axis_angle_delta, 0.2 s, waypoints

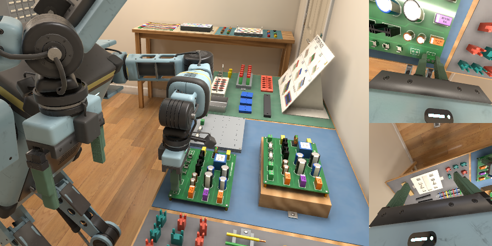R 380 -282 1118, 0 0 -100, 0 100 0, 110. L 439 12 895, 0 0 -100, 11 -99 0, 19. Base. Camera 664 -590 1423, -29 83 -47, 94 33 2

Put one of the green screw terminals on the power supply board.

right position: 0.0 0.0 0.0
left position: 0.0 0.0 -0.6; gripper: 1.3
base: 0.0 0.0 0.0
